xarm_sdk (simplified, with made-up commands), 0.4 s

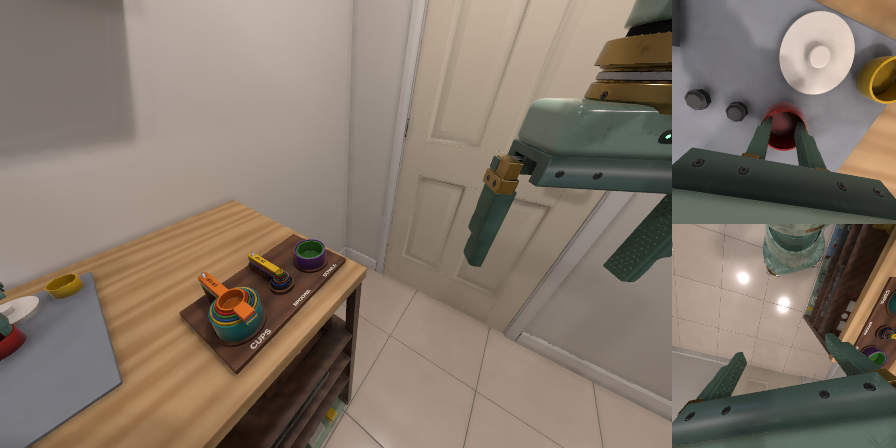R 383 -150 278, 0 0 -100, 0 100 0, 110. L 322 629 35, 0 0 -100, 89 -45 0, 32. Base. Camera 207 14 412, 82 13 -55, 15 -99 0
right.set_servo_cartesian([383.4, -149.5, 278.1, -180.0, -0.1, -180.0])
right.set_gripper_position(850)
left.set_servo_cartesian([321.7, 628.7, 35.5, 179.8, -0.1, 63.5])
left.set_gripper_position(246)
base.move(0.0, 0.0, 0.0)

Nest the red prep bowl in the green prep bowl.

right.set_servo_cartesian([383.4, -149.6, 278.2, -180.0, -0.1, -180.0])
left.set_servo_cartesian([321.7, 629.1, 64.7, 179.8, -0.1, 63.5])
left.set_gripper_position(270)
base.move(0.0, -0.1, 0.0)
